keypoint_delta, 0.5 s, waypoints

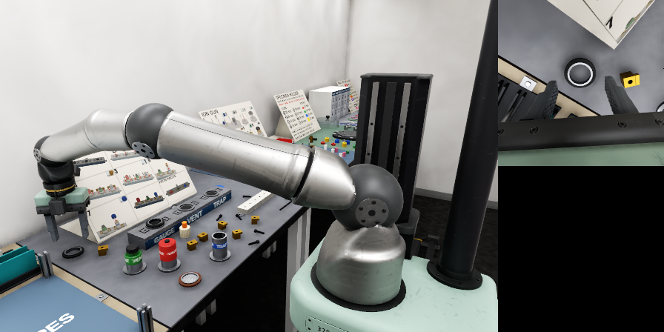R -467 437 770, 1 100 0, 99 -1 16, 62. Base. Camera 494, 0 31 95, 100 1 0

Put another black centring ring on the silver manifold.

R500542499497498501497500500 B500500500
